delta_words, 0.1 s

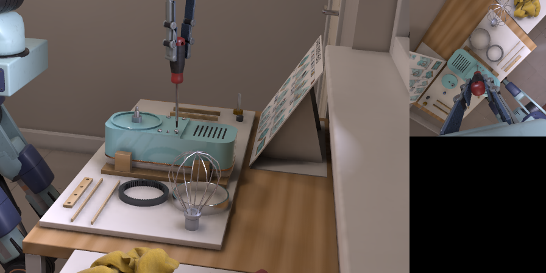R -37 333 1400, -1 100 1, -68 0 -74, 31. Base. Camera 1366, 2 35 93, 100 -6 0

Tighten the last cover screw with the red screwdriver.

R down 7 near 1 tipaway 0 close 9 B500500500
